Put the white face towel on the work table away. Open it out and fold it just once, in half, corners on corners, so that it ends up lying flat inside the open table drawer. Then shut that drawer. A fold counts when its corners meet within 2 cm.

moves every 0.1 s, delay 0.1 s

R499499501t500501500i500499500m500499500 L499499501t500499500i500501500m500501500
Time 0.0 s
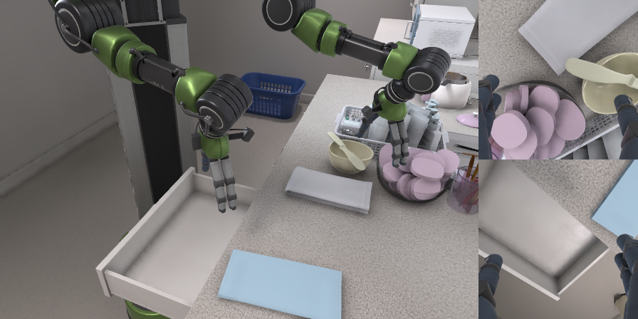C534 R487619399500600500539500408126t500425646i512574647m488574647e425541430 L591619440500600500461500592126t500575645i512426647m488426647e529540471

R498497500497497497500t500509500i500491500m500491500 L498498499500505500500t500491500i500509500m500509500
R497495499494492492500t500512500i500488500m500488500 L498496497501512501500t500488500i500512500m500512500
R497493498490488488500t500511500i500489500m500489500 L497494496502519502500t500489500i500511500m500511500
R496492499489484487500t500510499i500490499m500490499 L497493495502523502500t500489500i500511500m500511500
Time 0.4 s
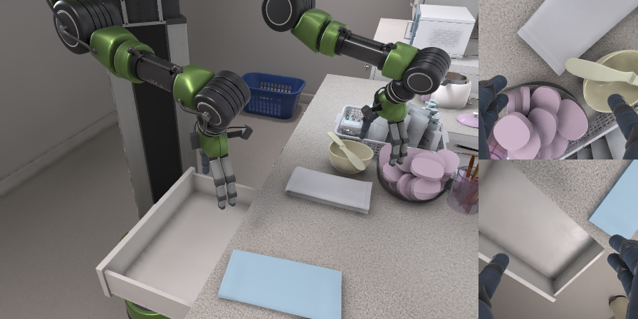C534 R487618398506600495544493411109t500436646i512562647m488562647e421543433 L591619440499600501470499595109t500564646i512438647m488438647e528540471

R496490498488482488500t500511500i500489500m500489500 L496493495502525502500t500489500i500511500m500511500
R496490498488480489500t500511500i500489500m500489500 L496493494502525502500t500489500i500511500m500511500
R497490497488479491500t500512500i500488500m500488500 L497493494502525503500t500489500i500511500m500511500
R497490497489478493500t500511500i500489500m500489500 L497493494502525503500t500489500i500511500m500511500
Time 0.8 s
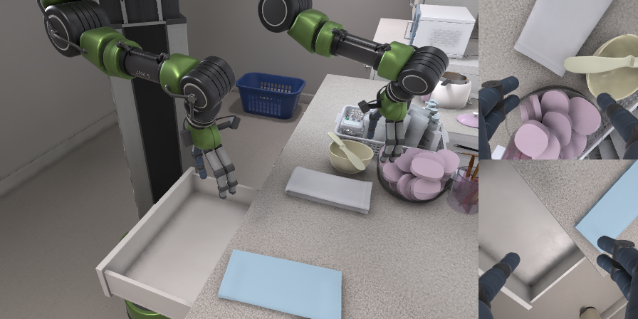C534 R487615397521597486559476423082t500450646i512549647m488549647e413546438 L590617438497600503496496600083t500551646i512450647m488450647e526541470

R497491497489477495500t500511500i500489500m500489500 L497493494502525503500t500489500i500511500m500511500
R497491497490477497500t500511500i500488500m500488500 L497493495502525503500t500489500i500511500m500511500
R498490497490477499500t500512500i500488500m500488500 L497493495502525504500t500489500i500512500m500512500
R498490497491476500500t500512500i500488500m500488500 L497493494501525504500t500488500i500512500m500512500
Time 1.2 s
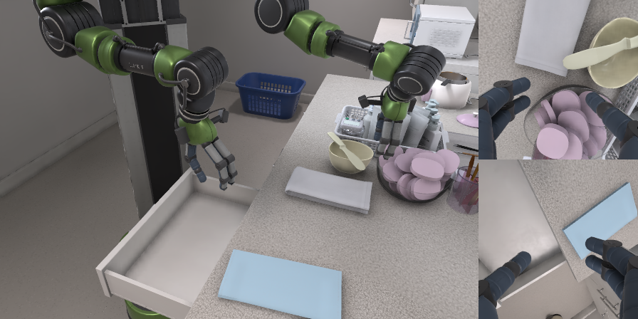C534 R486612396529594481575466443055t500463646i512535647m488535647e409547441 L589615436494600507524495597057t500537646i512464647m488464647e524541470

R498490497491476501500t500512500i500489500m500489500 L497493494501525504500t500495499i500504499m500504499
R497490497492476502500t500509498i500493499m500493499 L497493494501525504500t500484495i500512497m500512497
R498490496492476503500t500504500i500496500m500496500 L496493495501525504500t500495499i500504499m500504499
R498490496492476505500t500509497i500493498m500493498 L497493494501525504500t500487497i500511498m500511498
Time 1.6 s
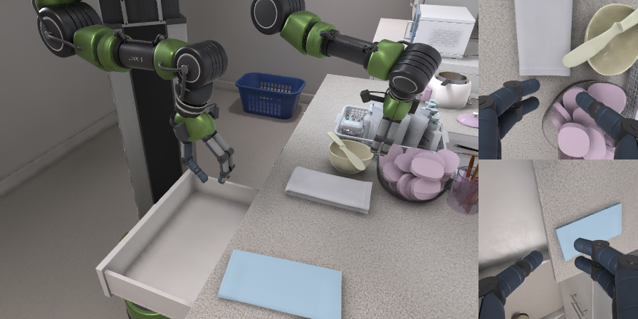C534 R486609395533593481587463468034t500475645i512525646m488525646e408547443 L589613434492599510549495587032t500524643i512475645m488475645e522542470

R498490497493476506500t500517494i500486496m500486496 L497493494500525505500t500505502i500497501m500497501
R498490497493476506500t500499500i500500501m500500501 L497493494500525505500
R498490496494476507500t500493503i500504502m500504502 L497493494500525505500
R498490496494476507500i500507502m500507502 L496493495500525505500i500498501m500498501
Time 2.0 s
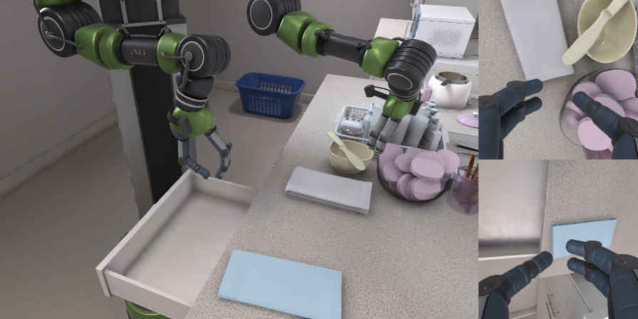C534 R486607394532593483594467494024t500479644i512521646m488521646e408547443 L588611432489599513571499571038t500528645i512473646m488473646e519543471

R498490496495476508500 L496493494500525505500
R499490496496477509500 L497493494500525506500
R499489496496477509500t500499500 L497493494500525506500
R499489496496477509500 L498493495499524506500
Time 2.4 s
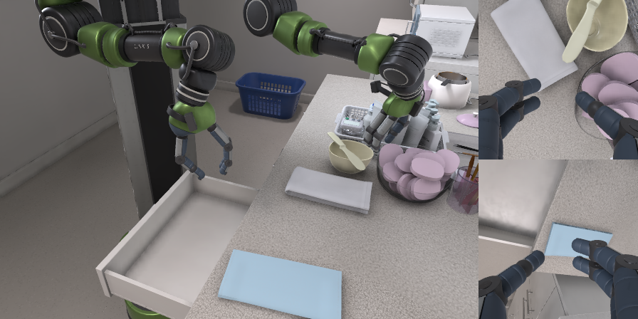C534 R486604392527595486595476520032t500475646i512524647m488524647e410547443 L587609430487598516587503549039t500529645i512472647m488472647e518544472

R498490496497476509500 L497494495499524506500
R498490497497476509500 L497494495499524506500
R498490497498476508500 L497493494499525506500
R498490497498476508500 L497493494499525507500
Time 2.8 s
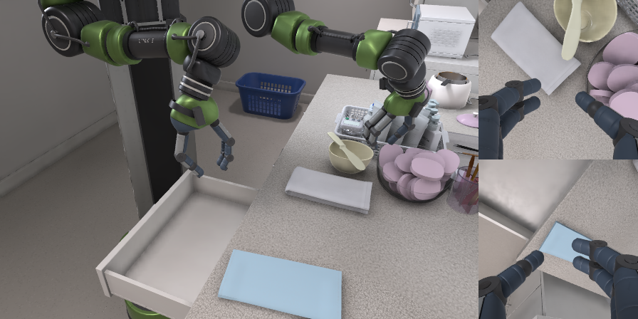C534 R486601391521597489588486545032t500475646i512524647m488524647e411547442 L587608428485597519596510525039t500529645i512472647m488472647e516544474

R498490496498476507500 L497493494498524507500
R499490496498475507500 L497493494498524507500
R498490496498475507500 L497493494498524507500
R498490496498475506500 L497493494498524508500
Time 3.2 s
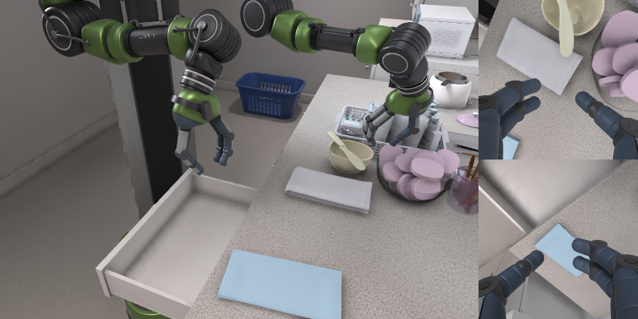C534 R485598390516598492574493567032t500475646i512524647m488524647e411547443 L586606426483596522598518499039t500529645i512472647m488472647e516544474

R498490496498475506500 L497493495498524508500
R498490496498475505500 L497493495498524508500
R498490496498475505500 L497493494498524508500
R498490496499475505500 L497493494497524508500
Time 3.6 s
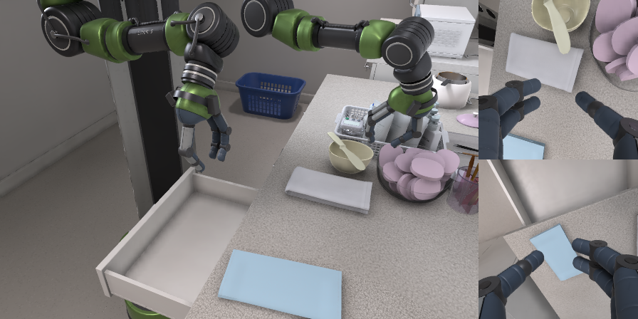C534 R485595389512599494554499584032t500475646i512524647m488524647e410547443 L586604425480595525593526473039t500529645i512472647m488472647e517544474

R498490496499475505500 L497494495498519507500
R499490496499475504500 L498495497498512504500
R498490496499475504500 L498497499499506502500
R498490497499475503500
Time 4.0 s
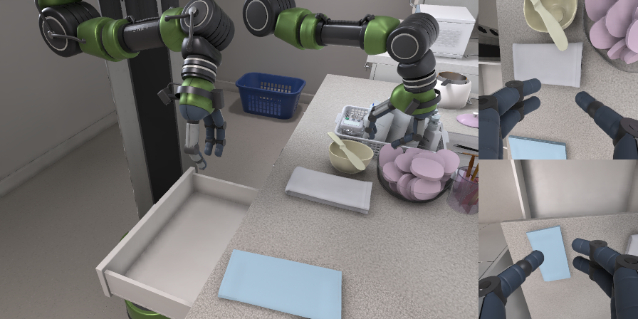C534 R485592387508600496529502596032t500475646i512524647m488524647e408547444 L585602423479594526585531458039t500529645i512472647m488472647e517544474

R498490497500475503500
R498490497500475503500
R498490496500475503500
R498490496500475503500
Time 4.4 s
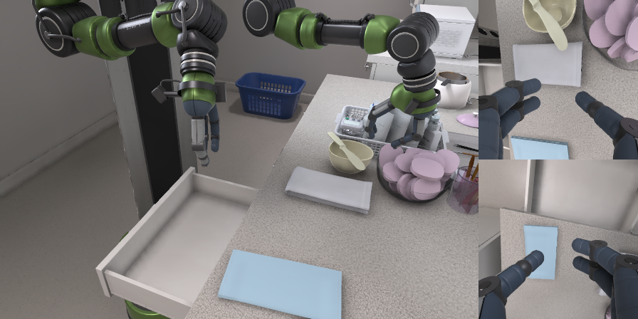C534 R485589386505600498502502600032t500475646i512524647m488524647e406548444 L585602423479594526585531457039t500529645i512472647m488472647e517544474

R498490496500475503500
R498490497500475502500
R498490496500474502500
R498490496500474502500
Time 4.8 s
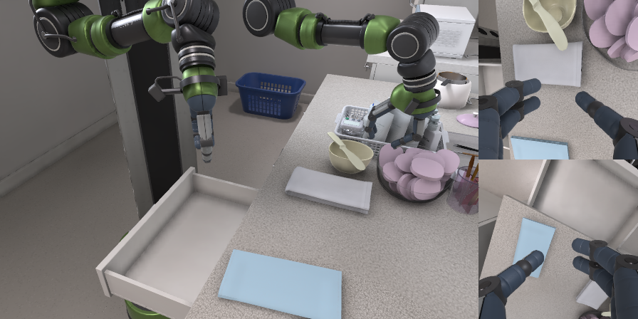C534 R485586385503600499475502597032t500475646i512524647m488524647e405548444 L585602423479594526585531457039t500529645i512472647m488472647e517544474

R498490496500474502500
R498490496500475502500
R499491497501480501500
R499494499500487501500
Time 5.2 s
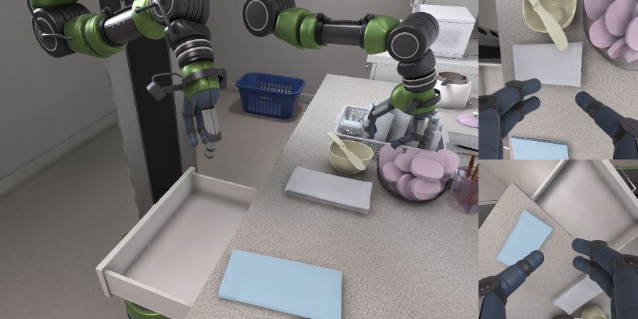C534 R484583383500600500450500587032t500475646i512524647m488524647e404548444 L585602423479594526585531457039t500529645i512472647m488472647e517544474

hold
hold
hold
hold
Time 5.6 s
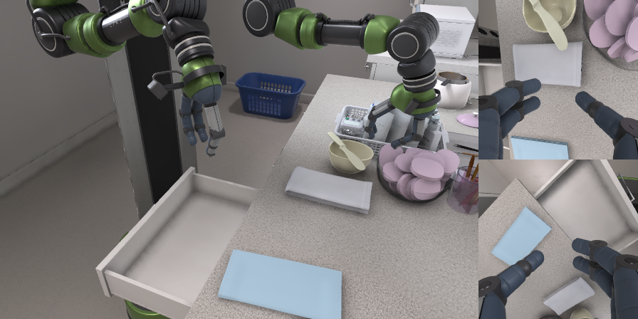C534 R484582383500600500446500584032t500475646i512524647m488524647e404548444 L585602423479594526585531457039t500529645i512472647m488472647e517544474

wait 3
R497499501 L498498501
hold
hold
L498499501
hold
hold
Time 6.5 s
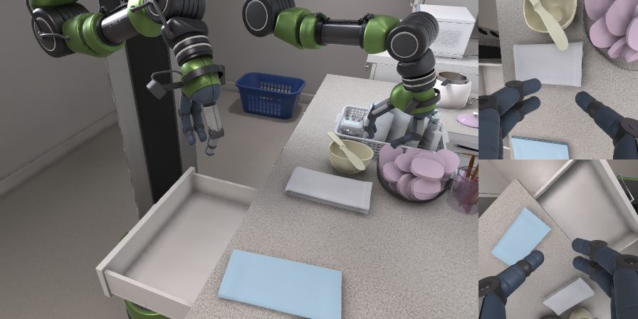C534 R484582383500600500446500584032t500475646i512524647m488524647e404548444 L585602423479594526585531457039t500529645i512472647m488472647e517544474

hold
R499501501 L499501501
R499506501e501507499 L499505501e501506499
R499514501e501514499 L499513501e501514499
R499522501501500500500e501522499 L498521501e501522499
R499529501e500526500 L499529500e501526499
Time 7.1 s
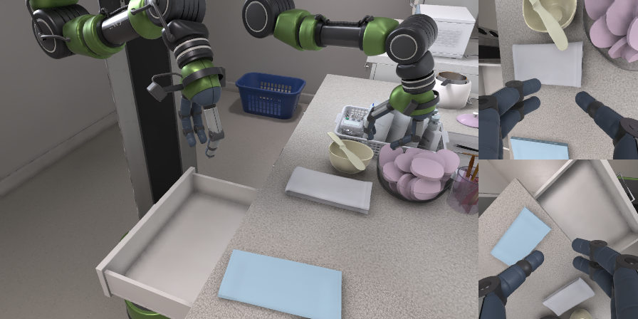C534 R484585383500600500446500584032t500475646i512524647m488524647e404551444 L585605423479594526585531457039t500529645i512472647m488472647e517547474

R499533500e500528500 L499533500e501528499
R498532500e499529500 L499532500e501528499
R498530501e500529500 L499529500e501528499
R498528501e500529500 L499527501e501528499
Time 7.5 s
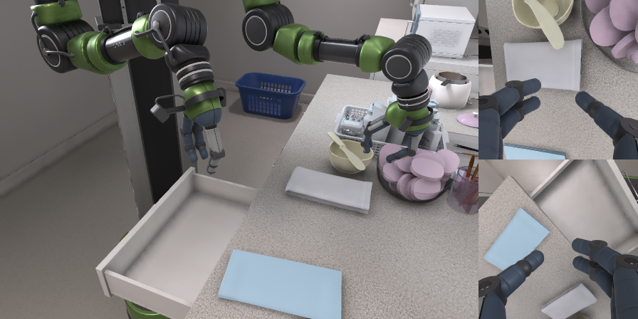C534 R484595383500600500446499584032t500475646i512524647m488524647e404560444 L585615423479594526585531457039t500529645i512472647m488472647e517556474

R499528501e500529500 L499527501e501528499
R499528501e500529500 L499528501e501528499
R499528501e500529500 L499528500e501528499
R499527500e501529500 L499527500e501528499
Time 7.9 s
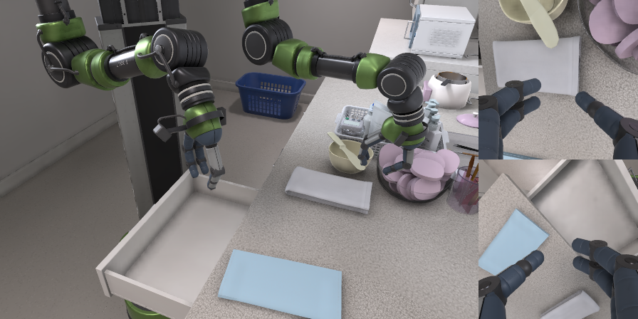C534 R484604384500600500446499584032t500475646i512524647m488524647e404569444 L585624423479594526585531457039t500529645i512472647m488472647e517565474

R499527500e501529500 L499526500e501528499
R499527500e501529500 L498527501e501528499
R499527501e500529500 L498527501e501528499
R499526501e501529500 L498526501e501528499
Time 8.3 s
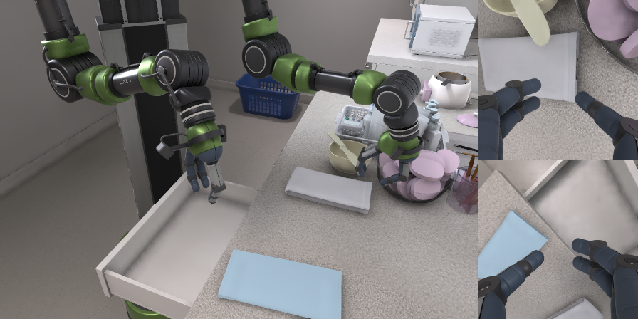C534 R484613383500600500446499584032t500475646i512524647m488524647e404578444 L585633423479594526585531457039t500529645i512472647m488472647e517574474

R499521501e501529499 L499521500e501528499
R499514500e502521499 L499514500e501521499
R499507500
hold
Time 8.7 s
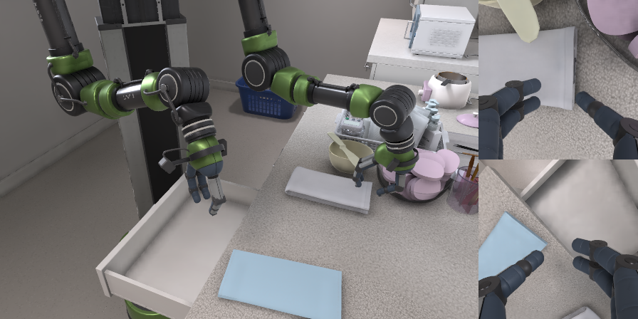C534 R484619383500600500446499584032t500475646i512524647m488524647e404585444 L585639423479594526585531457039t500529645i512472647m488472647e517581474

L499500501
hold
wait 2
L500501502
L500502504
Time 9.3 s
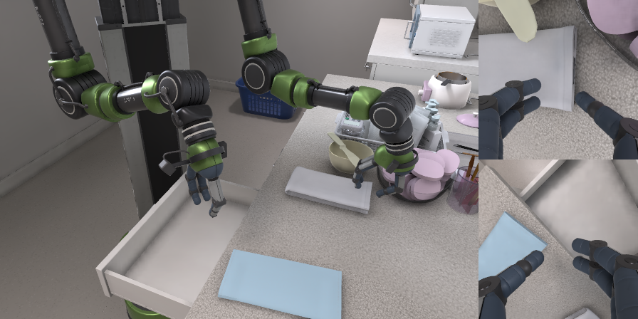C534 R484620383500600500446499584032t500475646i512524647m488524647e404585444 L585640423479594526585531457039t500529645i512472647m488472647e517581474

L501503506500499500500
L501504506
L501504506501499499500
L501504506
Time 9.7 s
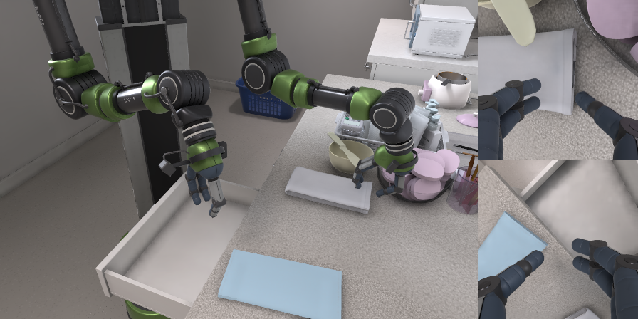C534 R484620383500600500446499584032t500475646i512524647m488524647e404585444 L585640425479594526585531458039t500529645i512472647m488472647e517582475

L501504506501499499500
L501504506
L501504506
L501504506500499499500
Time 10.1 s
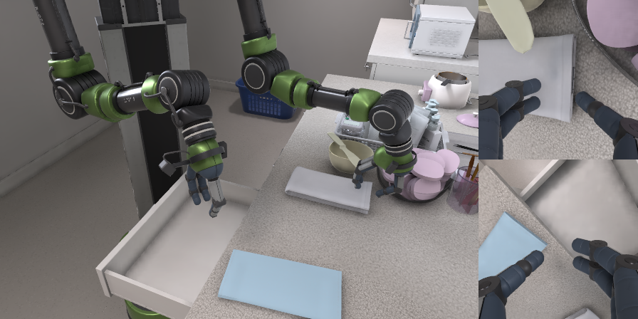C534 R484620383500600500446499584032t500475646i512524647m488524647e404585444 L586642426479594527586531459039t500529645i512472647m488472647e517582475

L501504505
L500505505
L500505504
L500506503
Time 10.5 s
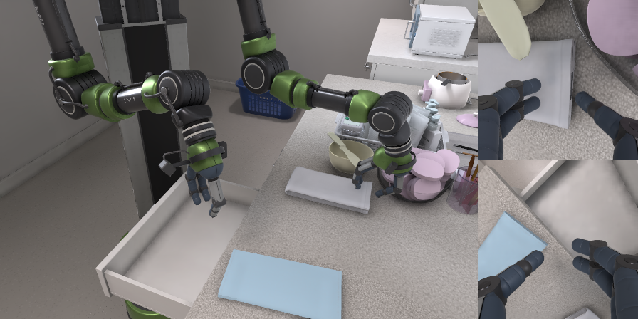C534 R484620383500600500446499584032t500475646i512524647m488524647e404585444 L586644428480594527586530460039t500529645i512472647m488472647e517582476

L500506502
L499507501
L499507501
L499506501500501500500
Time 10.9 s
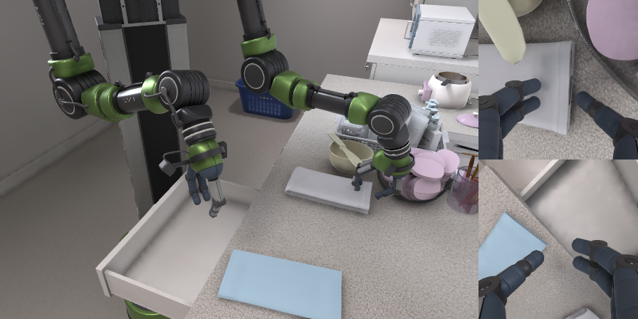C534 R484620383500600500446499584032t500475646i512524647m488524647e404585444 L587646428480594527586530460039t500529645i512472647m488472647e517582476

L499506501
L499506501
L499507500
L499507500
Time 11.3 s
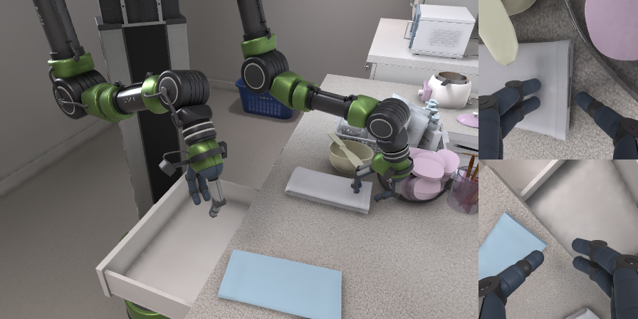C534 R484620383500600500446499584032t500475646i512524647m488524647e404585444 L587648429480594527586530459039t500529645i512472647m488472647e517582476

L499506500
L499506500
L499506501
L499499501
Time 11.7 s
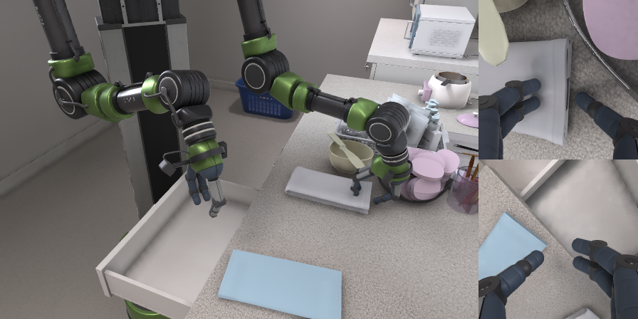C534 R484620383500600500446499584032t500475646i512524647m488524647e404585444 L587650428480594527586530459038t500527645i512472647m488472647e517582476

L498498501t500503501
hold
Lt500503501
hold
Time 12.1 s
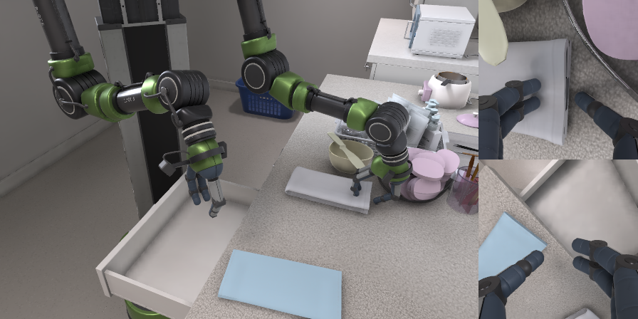C534 R484620383500600500446499584032t500475646i512524647m488524647e404585444 L587650428480594527586530459039t500528645i512472647m488472647e517582476

Lt500503501
Lt500498501i500504500m500504500
L498498501500501501500t500495500i500505500m500505500
L497497502i500505500m500505500
L496496502t500494500i500505500m500505500
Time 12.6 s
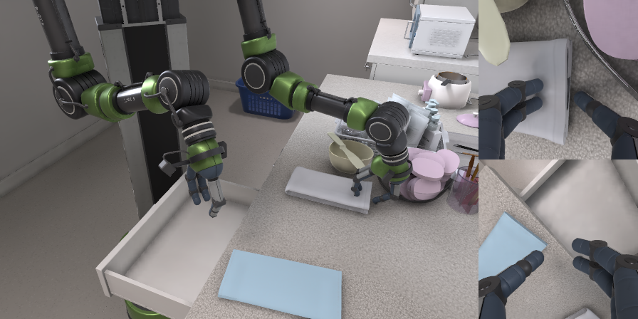C534 R484620383500600500446499584032t500475646i512524647m488524647e404585444 L587650429479594527585531458032t500525646i512476647m488476647e517582476

L496497502t500494500i500505500m500505500
L496498501t500495500i500505500m500505500
L496499501t500494500i500505500m500505500
L496499501t500494500i500505500m500505500
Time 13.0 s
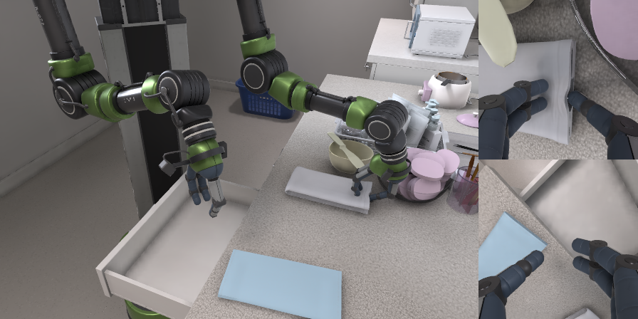C534 R484620383500600500446499584032t500475646i512524647m488524647e404585444 L586649429479594527585531458020t500519646i512482647m488482647e516582476

L496499502t500494500i500505500m500505500
Lt500494500i500505500m500505500
Lt500494500i500505500m500506500
Lt500494500i500505500m500506500
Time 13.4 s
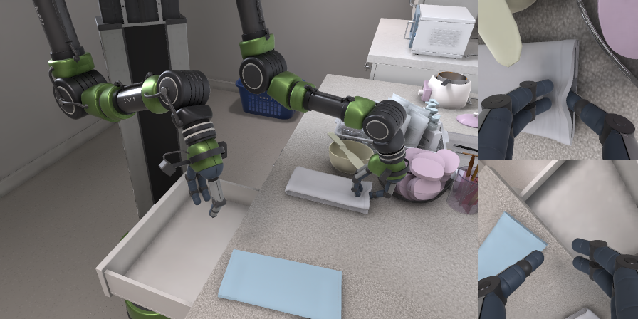C534 R484620383500600500446499584032t500475646i512524647m488524647e404585444 L585649429479594527585531458007t500511646i512487647m488487647e515582477

Lt500494500i500505500m500506500
Lt500494500i500506500m500506500
Lt500494500i500506500m500507500
Lt500494499i500507499m500508499
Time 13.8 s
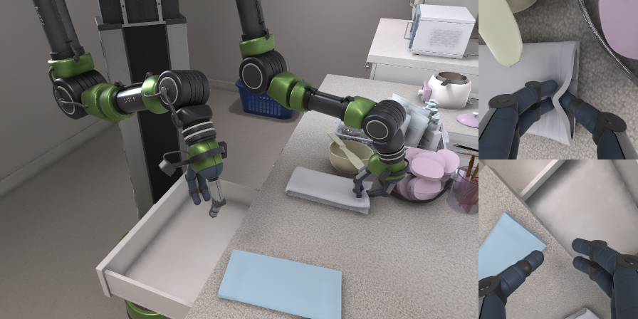C534 R484620383500600500446499584032t500475646i512524647m488524647e404585444 L585649429479594527585531458000t500507647i512491648m488491648e515582477

Lt500497498i500508498m500509498
Lt500491496i500507497m500509496
Lt500479489i500516492m500517491
Lt500469481i500523487m500524486
Lt500467477i500526485m500527484
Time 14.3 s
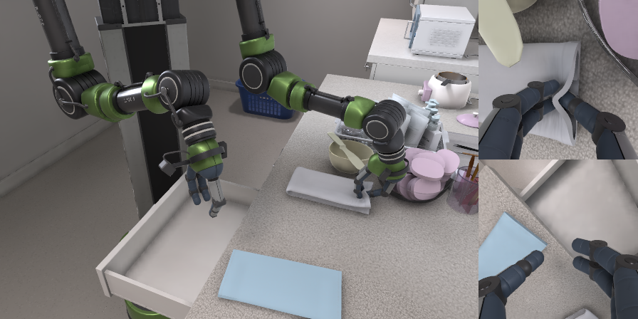C534 R484620383500600500446499584032t500475646i512524647m488524647e404585444 L585649429479594527585531458000t500506647i512493648m488493648e515582477

Lt500468478
hold
L498496499500500499500
L495488497500500498500
L490479495500500497500
L482470493498501495500
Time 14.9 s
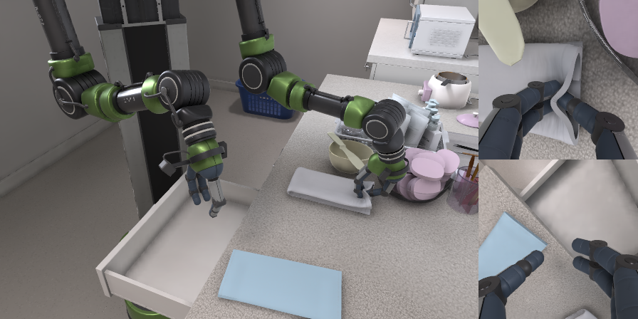C534 R484620383500600500446499584032t500475646i512524647m488524647e404585444 L584647429480594527586530458000t500505646i512494647m488494648e514583477

L474463491495503493500
L464458489492506491500i500525486
L457456490490507490500
L451456495490507489500
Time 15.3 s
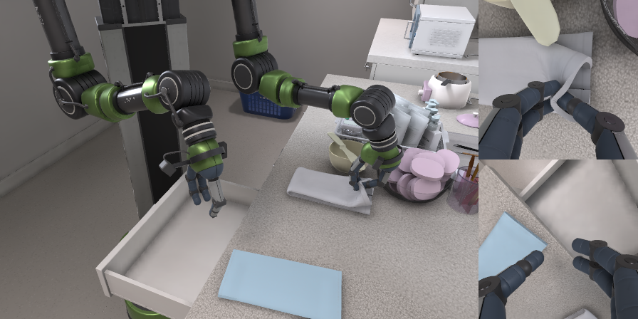C534 R484620383500600500446499584032t500475646i512524647m488524647e404585444 L577637425489597523586521453000t500505646i512494647m488494648e505585484

L448458501490506489500
L446460508492505490500m500526485
L445462513493504491500
L445463517494503491500
